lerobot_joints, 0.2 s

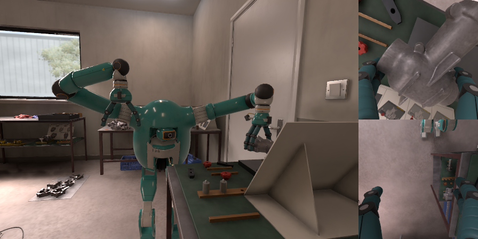R joints 129 81 -63 121 124 -105 -15, 370 -199 1083, 0 0 -100, 0 100 0, 126, tips 0 -75 146, 12 74 147, -12 74 147. L joints 118 101 -81 103 -71 94 140, 458 403 992, 0 -2 -100, -35 94 -2, 126, tips 0 73 146, 12 -70 147, -12 -69 147. Torso joints 396. Base. Camera 1124 -62 1178, -98 15 -10, 15 99 2
{"right_j1.pos": 128.7, "right_j2.pos": 81.5, "right_j3.pos": -63.2, "right_j4.pos": 120.7, "right_j5.pos": 123.7, "right_j6.pos": -104.6, "right_j7.pos": -15.2, "right_grip.pos": 100, "right_thumb_x.pos": 0.0, "right_thumb_y.pos": -74.9, "right_thumb_z.pos": 145.6, "right_index_x.pos": 11.5, "right_index_y.pos": 73.6, "right_index_z.pos": 146.7, "right_middle_x.pos": -11.5, "right_middle_y.pos": 73.6, "right_middle_z.pos": 146.7, "left_j1.pos": 118.2, "left_j2.pos": 101.0, "left_j3.pos": -81.5, "left_j4.pos": 103.2, "left_j5.pos": -71.4, "left_j6.pos": 94.3, "left_j7.pos": 139.6, "left_grip.pos": 100, "left_thumb_x.pos": 0.0, "left_thumb_y.pos": 73.1, "left_thumb_z.pos": 145.7, "left_index_x.pos": 11.5, "left_index_y.pos": -70.5, "left_index_z.pos": 146.6, "left_middle_x.pos": -11.5, "left_middle_y.pos": -69.1, "left_middle_z.pos": 147.3, "t1.pos": 396.0, "forward.pos": 0.0, "left.pos": 0.0, "turn_left.pos": 0.0}

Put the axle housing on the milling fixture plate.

{"right_j1.pos": 128.6, "right_j2.pos": 81.6, "right_j3.pos": -63.1, "right_j4.pos": 120.8, "right_j5.pos": 123.7, "right_j6.pos": -104.6, "right_j7.pos": -15.3, "right_grip.pos": 100, "right_thumb_x.pos": 0.0, "right_thumb_y.pos": -74.9, "right_thumb_z.pos": 145.6, "right_index_x.pos": 11.5, "right_index_y.pos": 73.6, "right_index_z.pos": 146.8, "right_middle_x.pos": -11.5, "right_middle_y.pos": 73.6, "right_middle_z.pos": 146.8, "left_j1.pos": 118.5, "left_j2.pos": 100.9, "left_j3.pos": -81.3, "left_j4.pos": 102.5, "left_j5.pos": -71.3, "left_j6.pos": 95.0, "left_j7.pos": 139.7, "left_grip.pos": 88, "left_thumb_x.pos": 0.0, "left_thumb_y.pos": 37.2, "left_thumb_z.pos": 151.3, "left_index_x.pos": 11.5, "left_index_y.pos": -41.6, "left_index_z.pos": 151.6, "left_middle_x.pos": -11.5, "left_middle_y.pos": -40.2, "left_middle_z.pos": 152.1, "t1.pos": 396.1, "forward.pos": 0.0, "left.pos": 0.0, "turn_left.pos": 0.0}
